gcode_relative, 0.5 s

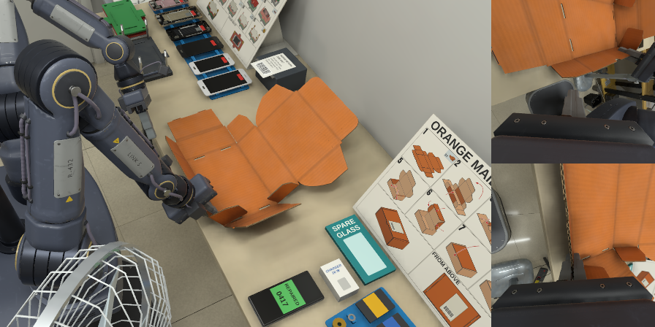R 394 -122 33, 53 1 -85, 85 2 53, 3. L 343 143 72, 7 -58 -81, -32 -78 54, 0. Base. Camera 149 -734 977, 31 57 -76, 90 -44 3

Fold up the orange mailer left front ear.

T1 G91 G1 X0.0 Y0.4 Z0.1 A0.0 B0.0 C0.0 S0.3
T2 G91 G1 X10.2 Y22.8 Z-30.1 A-8.1 B14.4 C10.1 S0.0
